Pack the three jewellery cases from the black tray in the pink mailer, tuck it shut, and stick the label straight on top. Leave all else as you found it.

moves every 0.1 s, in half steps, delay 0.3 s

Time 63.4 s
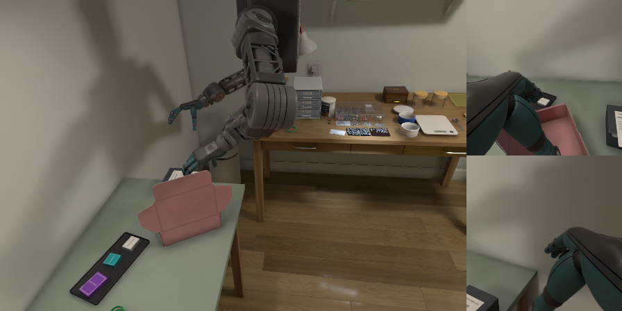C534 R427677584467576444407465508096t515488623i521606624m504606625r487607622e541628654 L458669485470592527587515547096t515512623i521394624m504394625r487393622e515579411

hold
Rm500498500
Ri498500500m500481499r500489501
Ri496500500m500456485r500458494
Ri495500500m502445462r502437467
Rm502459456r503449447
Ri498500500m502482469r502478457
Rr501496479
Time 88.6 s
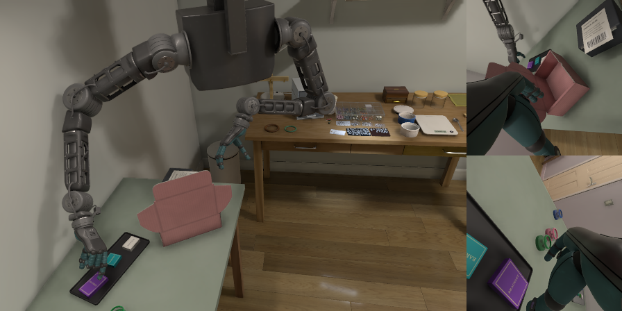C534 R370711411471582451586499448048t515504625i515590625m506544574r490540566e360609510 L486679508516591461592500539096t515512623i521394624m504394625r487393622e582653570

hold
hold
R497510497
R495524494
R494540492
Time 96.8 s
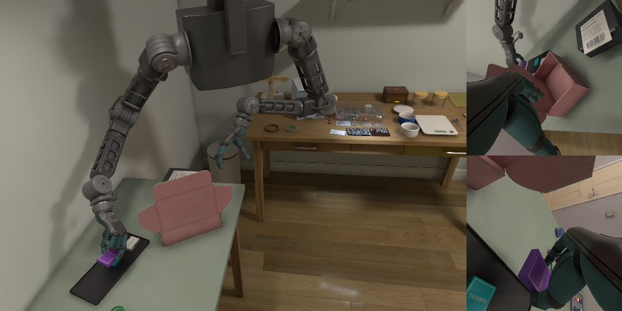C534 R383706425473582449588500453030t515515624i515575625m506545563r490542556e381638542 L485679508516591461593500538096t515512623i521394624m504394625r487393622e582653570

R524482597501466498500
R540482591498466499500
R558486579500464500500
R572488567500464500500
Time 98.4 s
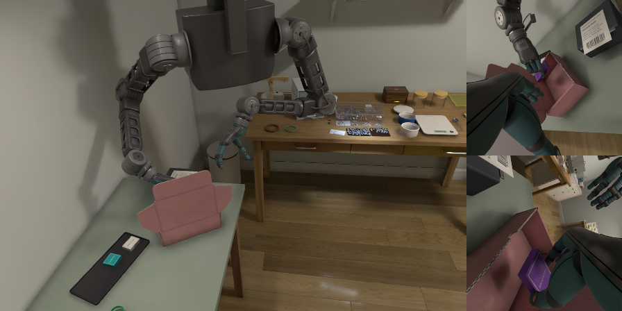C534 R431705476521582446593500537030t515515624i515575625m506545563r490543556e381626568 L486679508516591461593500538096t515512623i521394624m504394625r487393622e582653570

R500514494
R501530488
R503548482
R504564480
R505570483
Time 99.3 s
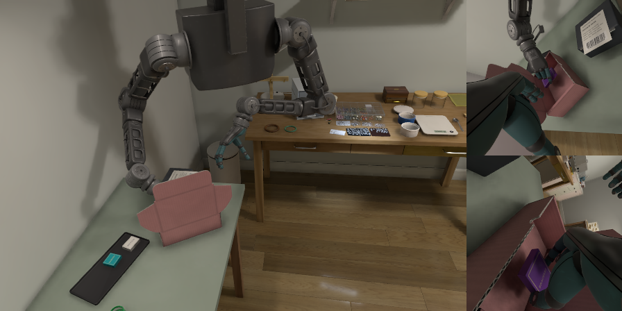C534 R431717472522582446593500537030t515515624i515575625m506545563r490543556e385634561 L486679508516591461593500538096t515512623i521394624m504394625r487393622e582653570

R500510500
R500504500
R500502500
hold
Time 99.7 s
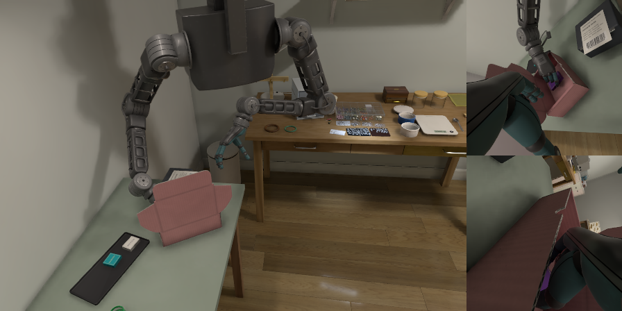C534 R432727471522582446593500537030t515515624i515575625m506545563r490543556e388638558 L486679508516591461593500538096t515512623i521394624m504394625r487393622e582653570

hold
R500500500t501509499i501491499
R500498500t501500500i500499500
Rt500498500i500502500
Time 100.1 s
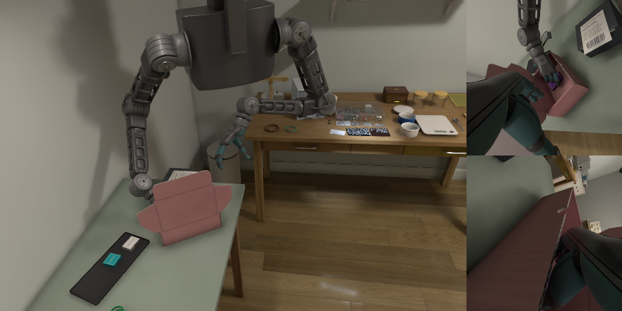C534 R432728471521582446593500537029t515515624i515575625m506545563r490543556e388638558 L485679508516591461593500538096t515512623i521394624m504394625r487393622e582653570

R500496500t500496500i500504500
R502492501t500494500i500508500m500499503r500499502
R502486501m500500506r500498506
R504468501t500498500m500500506r500497507
R506448502i500501500m500500506r500498506
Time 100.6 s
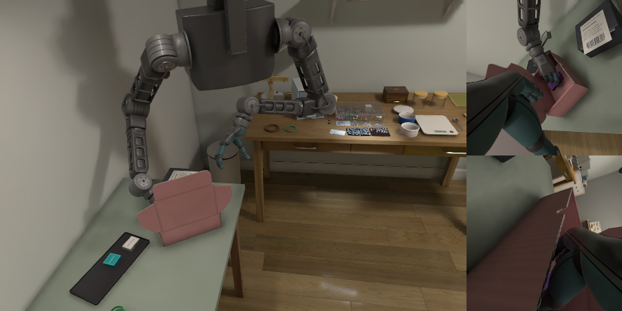C534 R432727471521582447593500537034t515512624i515578625m506545563r490543556e388638558 L486679508516591461593500538096t515512623i521394624m504394625r487393622e582653570

R502428501500502500500t500501500m500499505r500499504
R496418499500506500500m500499504r500500503
R479424494502510501500
R458440486502516499500
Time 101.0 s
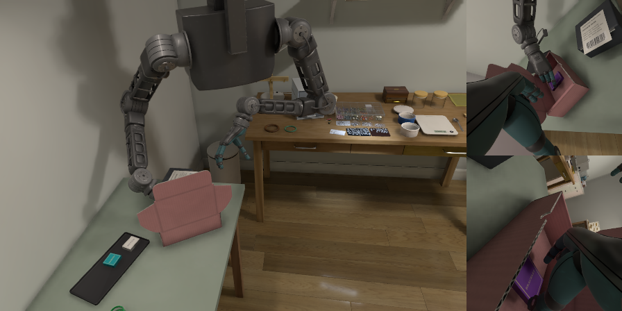C534 R433721471521582447593500537041t515508624i515584625m506544570r490540563e385635560 L486679508516591461593500538096t515512623i521394624m504394625r487393622e582653570

R436462475501520498500
R419484470500522500500
R413498464502520501500
R412506458502520501500
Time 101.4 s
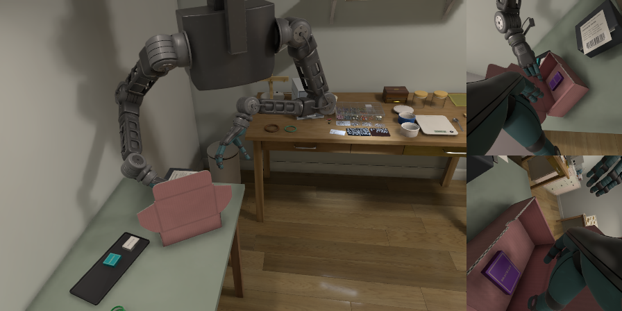C534 R428705470517582446595500530040t515509624i515584625m506543574r490540566e381628565 L486679508516591461593500538096t515512623i521394624m504394625r487393622e582653570

R413508454502522501500
R414508452502524501500
R417506449502524501500
R421506444502526501500e488510461
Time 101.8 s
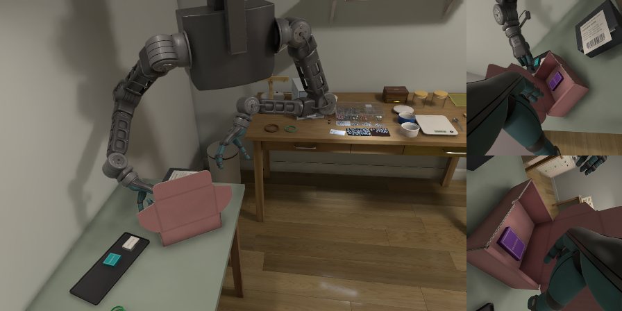C534 R409703462509583445599499515040t515509624i515584625m506543574r490540566e380627564 L485679508516591461593500538096t515512623i521394624m504394625r487393622e582653570

R424510438502528501500e488512457
R429516438501528502500e493516454
R443524440501528502500
R457532446502526501500
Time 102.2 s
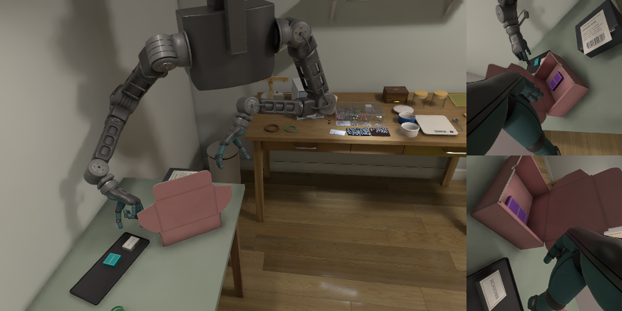C534 R391704451499584445600499496040t515509624i515584625m506543574r490540566e378630556 L486679508516591461593500538096t515512623i521394624m504394625r487393622e582653570

R474532461502520501500
R486524477502512501500
R495514490
hold
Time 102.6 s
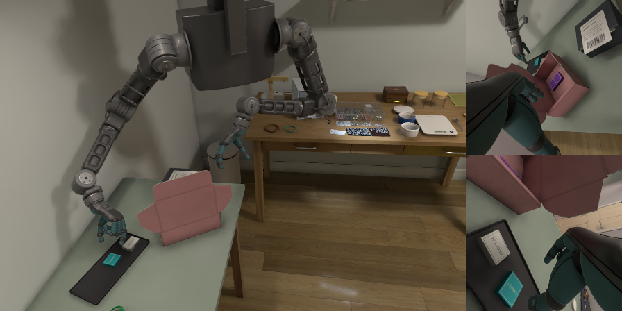C534 R378708439489584447598499478040t515509624i515584625m506543574r490540566e378634546 L485679508516591461593500538096t515512623i521394624m504394625r487393622e582653570

R500500500499500502500
hold
R501502502
R501514502
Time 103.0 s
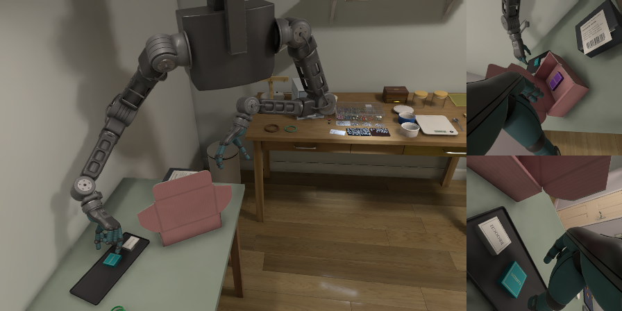C534 R375713434485585449596499471040t515509624i515584625m506543574r490540566e379636543 L485679508516591461593500538096t515512623i521394624m504394625r487393622e582653570

R500530500
R498546499
R500556500
R502548501
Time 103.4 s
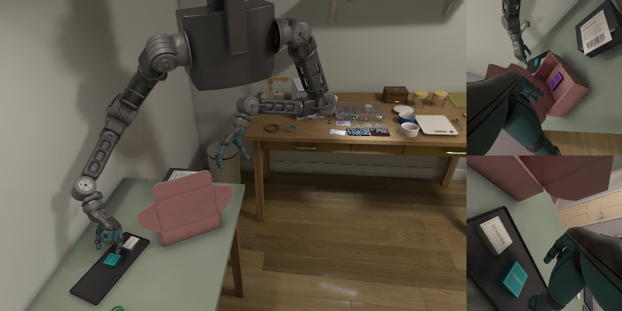C534 R375714435484585449596500471040t515509624i515584625m506543574r490540566e379637543 L485679508516591461593500538096t515512623i521394624m504394625r487393622e582653570

R500532500
R500520500
R500512500
R500506500
